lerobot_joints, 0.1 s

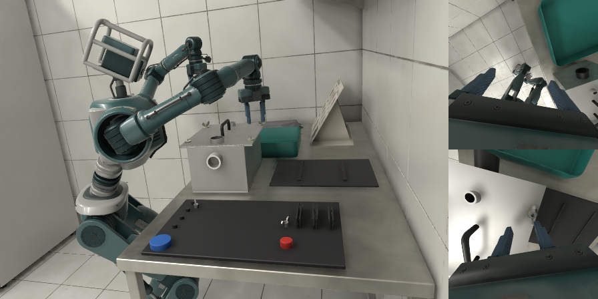R joints 114 12 -97 68 -68 97 -39, 513 -36 202, 1 0 -100, 100 9 1, 45. L joints 158 64 -119 106 -54 114 -108, 327 329 302, 0 0 -100, 49 -87 0, 110. Torso joints 267. Base. Camera 261 -1308 464, 9 96 -27, 99 -12 -10
{"right_j1.pos": 114.1, "right_j2.pos": 11.9, "right_j3.pos": -97.0, "right_j4.pos": 68.2, "right_j5.pos": -67.7, "right_j6.pos": 96.7, "right_j7.pos": -38.9, "right_grip.pos": 41, "left_j1.pos": 157.7, "left_j2.pos": 64.0, "left_j3.pos": -119.4, "left_j4.pos": 106.0, "left_j5.pos": -53.7, "left_j6.pos": 113.7, "left_j7.pos": -108.1, "left_grip.pos": 100, "t1.pos": 266.8, "forward.pos": 0.0, "left.pos": 0.0, "turn_left.pos": 0.0}

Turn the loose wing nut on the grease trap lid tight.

{"right_j1.pos": 114.4, "right_j2.pos": 13.5, "right_j3.pos": -96.1, "right_j4.pos": 72.6, "right_j5.pos": -67.7, "right_j6.pos": 97.0, "right_j7.pos": -43.5, "right_grip.pos": 40, "left_j1.pos": 157.7, "left_j2.pos": 64.0, "left_j3.pos": -119.4, "left_j4.pos": 106.0, "left_j5.pos": -53.7, "left_j6.pos": 113.7, "left_j7.pos": -108.1, "left_grip.pos": 100, "t1.pos": 266.6, "forward.pos": -0.1, "left.pos": 0.0, "turn_left.pos": 0.0}
